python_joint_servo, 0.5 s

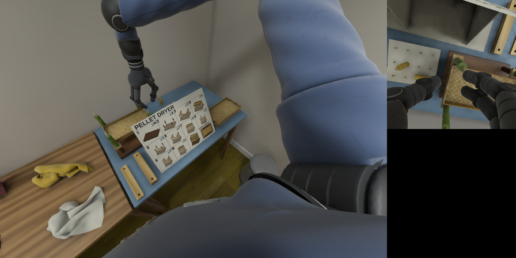R joints 114 19 -110 106 -70 22 54, 699 26 1026, -5 4 -100, -54 84 6, 36, tips 0 -30 176, 15 28 178, -15 28 178. Torso joints 672. Base. Camera 127 -28 1479, 57 -20 -80, -33 -94 0
arm.servo_j([1.998, 0.327, -1.918, 1.848, -1.230, 0.380, 0.944])
arm.gripper.move(0.036)
arm.move_thumb(0.000, -0.030, 0.176)
arm.move_index(0.015, 0.028, 0.178)
arm.move_middle(-0.015, 0.028, 0.178)
torso.move(0.672)
base.move(0.000, 0.000, 0.000)

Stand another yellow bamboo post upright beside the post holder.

arm.servo_j([2.034, 0.330, -1.964, 1.699, -1.244, 0.457, 1.163])
arm.gripper.move(0.031)
arm.move_thumb(0.000, -0.027, 0.176)
arm.move_index(0.015, 0.027, 0.178)
arm.move_middle(-0.015, 0.026, 0.178)
